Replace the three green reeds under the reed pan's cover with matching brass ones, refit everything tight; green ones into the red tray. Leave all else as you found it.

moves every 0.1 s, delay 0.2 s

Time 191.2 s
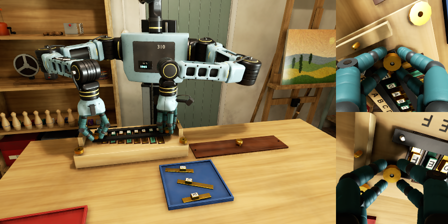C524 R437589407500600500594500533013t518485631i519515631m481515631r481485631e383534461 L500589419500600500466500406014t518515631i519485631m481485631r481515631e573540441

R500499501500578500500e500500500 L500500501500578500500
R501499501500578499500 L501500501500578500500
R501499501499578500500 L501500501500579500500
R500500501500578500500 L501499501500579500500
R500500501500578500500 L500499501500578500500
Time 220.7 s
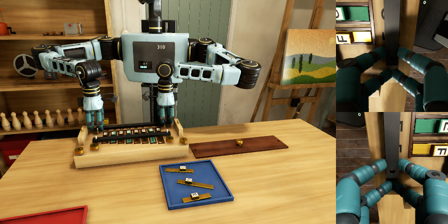C524 R431594429500600500519500402012t519486631i519514631m481505628r481495628e370535475 L498594441500600500482500598012t519514630i519486631m481495628r481505628e574543443

Rt500509497i500485494m500492496r500508496 Lt500492497i500514494m500508496r500492496
R500500501t500501500i500501500m500499500r500499500 L501500501t500499500i500499500m500499500r500500501
R500496501t500498500i500502500m500502500r500498500 L501496501t500502500i500498500m500498500r500502500
R500491501t500496499i500504500m500504500r500496500 L501491500t500504500i500496500m500496500r500504500
R501482500t500494500i500506500m500509501r500492501 L500482500t500506500i500495500m500492501r500509501
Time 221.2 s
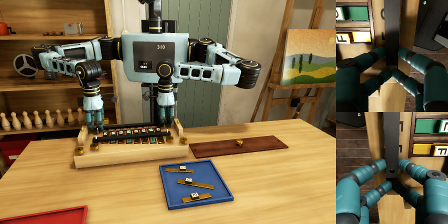C524 R431594429500600500519500402014t519485631i519515631m481506628r481493628e370535475 L498594442500600499482501598014t519515631i519485631m481493628r481506628e574544443

R501475500t500494500m500510502r500490502 L500475501m500490502r500510502
R501473498t500497500i500503499m500510502r500491502 L501474499m500491502r500510502
R502475494i500501500m500507502r500493502 L502476494m500493502
R504476483 L504477482r500504501
R506478471m500503501 L506478470m500497501r500503501
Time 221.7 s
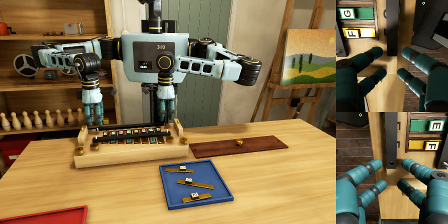C524 R431586428500600500519500402026t519479631i519521631m481517630r481483630e370532475 L498586441500600499482500598026t519521631i519479631m481483630r481517630e574541442

R508486458 L508486457
R510498451 L509497451
R509514455r500499500 L509513455
R507526465 L507526465
R504532479e513510489 L505532480
